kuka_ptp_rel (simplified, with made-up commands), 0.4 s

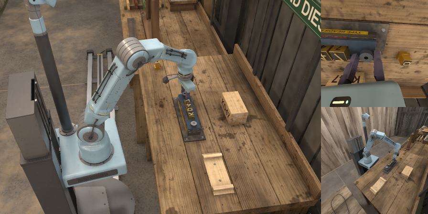R joints 10 25 30 103 -33 66 1, 526 107 70, 0 0 -100, -14 99 0, 36. Torso joints 398. Base. Camera 82 -1012 1084, 21 70 -68, 96 -28 0

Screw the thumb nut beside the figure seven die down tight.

PTP_REL {A1 9.16, A2 0.80, A3 11.36, A4 2.68, A5 -5.61, A6 0.54, A7 -42.01}
